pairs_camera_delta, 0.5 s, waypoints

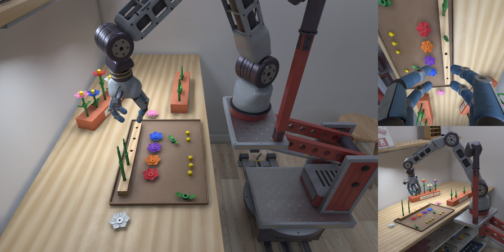R -185 -36 822, 1 69 73, -100 -3 4, 37, tips 18 -27 147, 18 27 147, -18 26 146, -18 -26 146. Base. Camera 658, 1 -80 -60

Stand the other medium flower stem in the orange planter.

position x=-19 y=+45 z=-21 rotation rx=+0.8 ry=-0.3 rz=+0.3 grip=-1 thumb thumb_x=+0 thumb_y=+0 thumb_z=+0 index index_x=+0 index_y=+0 index_z=+0 middle middle_x=+0 middle_y=+0 middle_z=+0 ring ring_x=+0 ring_y=+0 ring_z=+0 | base forward=+0 left=+0 turn_left=+0.0
